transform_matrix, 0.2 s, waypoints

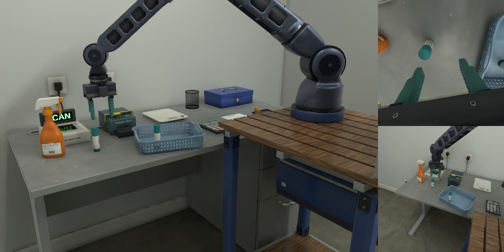R 543 651 144, 0 -1 -100, 0 -100 1, 60. Camera -647 1028 464, 80 -52 -29, -54 -84 -1
matrix: 1.000 0.000 -0.002 0.543 0.000 -1.000 -0.006 0.651 -0.002 0.006 -1.000 0.144; gripper: 0.060

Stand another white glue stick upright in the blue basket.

matrix: 1.000 0.000 0.000 0.559 0.000 -1.000 0.000 0.680 0.000 0.000 -1.000 0.135
